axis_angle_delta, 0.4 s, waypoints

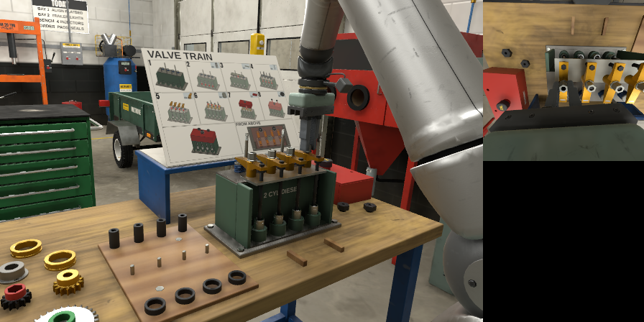R 540 -227 190, 0 -1 -100, -11 99 -1, 16. Base. Camera -55 367 366, 80 -54 -26, -55 -83 4

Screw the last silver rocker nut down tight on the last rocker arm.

position: -0.1 0.0 0.0; rotation: 0.15 0.51 -0.85 0.4; gripper: 2.6
base: 0.0 0.0 0.0
